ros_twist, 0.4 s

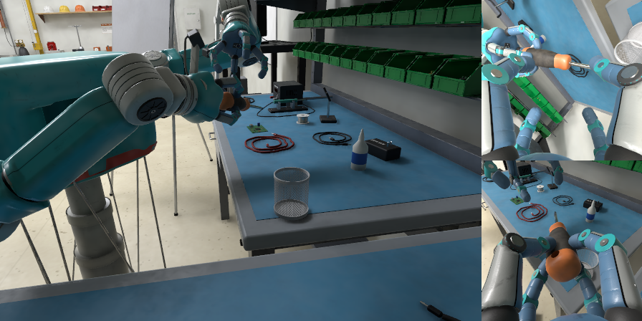R 503 73 286, -9 96 -27, 73 -12 -68, 23, tips 0 -17 120, 20 0 121, 0 19 121, -20 0 121. L 451 184 325, 49 -60 -63, -57 33 -75, 79, tips 0 47 123, 46 0 123, 0 -46 123, -46 0 123. Camera 874 -383 411, -56 73 -39, 80 59 -4

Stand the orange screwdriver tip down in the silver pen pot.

right_twist: {linear: {x: 0.002, y: 0.052, z: 0.041}, angular: {x: -0.60, y: -0.12, z: -0.23}}
right_gripper: {position: 0.008}
right_thumb: {thumb_x: 0.000, thumb_y: 0.000, thumb_z: 0.000}
right_index: {index_x: 0.000, index_y: 0.000, index_z: 0.000}
right_middle: {middle_x: 0.000, middle_y: 0.000, middle_z: 0.000}
right_ring: {ring_x: 0.000, ring_y: 0.000, ring_z: 0.000}
left_twist: {linear: {x: -0.018, y: 0.140, z: 0.021}, angular: {x: 0.13, y: 0.05, z: 0.06}}
left_gripper: {position: 0.080}
left_thumb: {thumb_x: 0.000, thumb_y: 0.000, thumb_z: 0.000}
left_index: {index_x: 0.000, index_y: 0.000, index_z: 0.000}
left_middle: {middle_x: 0.000, middle_y: 0.000, middle_z: 0.000}
left_ring: {ring_x: 0.000, ring_y: 0.000, ring_z: 0.000}
